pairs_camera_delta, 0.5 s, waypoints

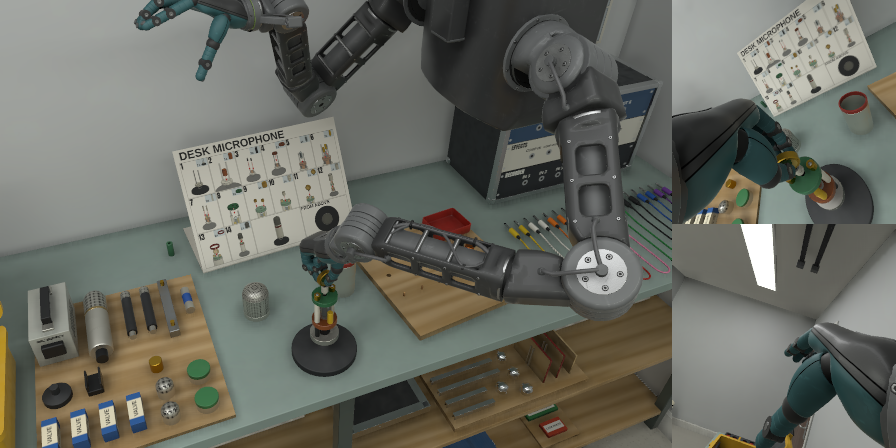R -258 -280 960, -58 80 -12, -57 -51 -64, 96, tips 15 -12 123, 21 106 124, 4 106 125, -13 107 122. L -22 102 1151, -5 76 65, 64 52 -57, 5, tips 15 -36 124, 24 -56 125, 6 -57 125, -10 -42 56. Base. Camera 1009, 2 -78 -62

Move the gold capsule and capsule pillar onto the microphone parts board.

R: position x=+0 y=+0 z=+0 | L: position x=+20 y=-44 z=+1 rotation rx=-0.1 ry=+0.2 rz=+0.2 grip=-5 thumb thumb_x=+2 thumb_y=-13 thumb_z=-5 index index_x=-1 index_y=+7 index_z=-2 middle middle_x=+0 middle_y=+6 middle_z=-2 ring ring_x=+0 ring_y=+0 ring_z=+0 | base forward=+0 left=+0 turn_left=+0.0
